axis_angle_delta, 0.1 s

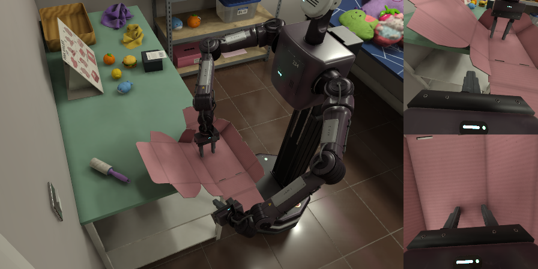R 473 -10 796, -1 20 -98, 100 5 0, 49. L 554 260 812, 14 -87 -48, -99 -16 0, 0. Base. Camera 925 847 2015, -29 -60 -75, -92 39 4

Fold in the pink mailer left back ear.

right position: -0.2 -0.1 -1.3; rotation: 0.71 -0.69 0.16 0.3; gripper: 5.0
left position: 0.3 -2.8 -0.1; rotation: 0.90 -0.19 0.38 0.9
base: 0.0 0.0 0.0
